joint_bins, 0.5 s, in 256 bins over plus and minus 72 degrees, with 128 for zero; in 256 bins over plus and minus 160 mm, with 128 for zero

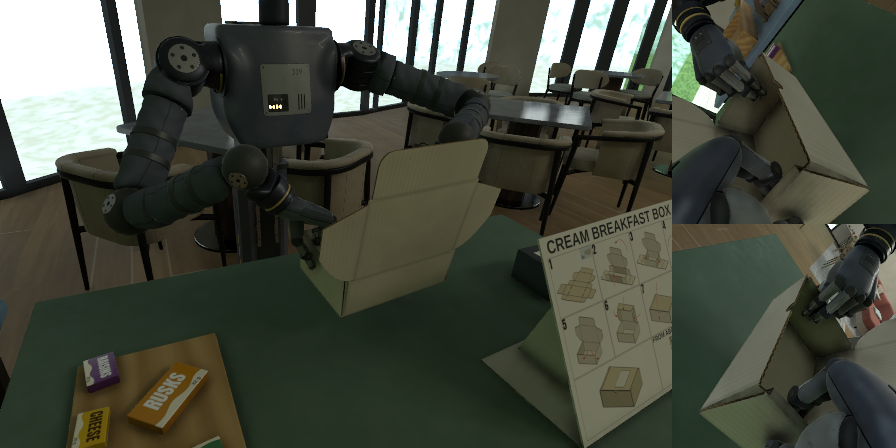R joints 29 30 -29 112 66 -82 -49, 479 -93 911, 24 6 -97, 0 100 6, 3, tips 15 36 124, 23 53 126, 8 54 125, -10 43 56, -22 42 51. L joints 59 58 -73 114 -93 47 137, 473 138 913, 25 -5 -97, -4 100 -7, 3, tips 15 -35 124, 25 -53 126, 7 -54 125, -10 -43 56, -22 -42 51. Torso joints 709. Base. Camera 1067 -392 1311, -78 45 -44, 48 88 3

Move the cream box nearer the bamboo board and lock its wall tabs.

128 128 128 128 128 128 128 0 128 128 128 128 128 128 128 128 128 128 128 128 128 128 128 128 127 128 127 129 128 126 0 128 128 128 128 128 128 128 128 128 128 128 128 128 128 128 128 128 128 134
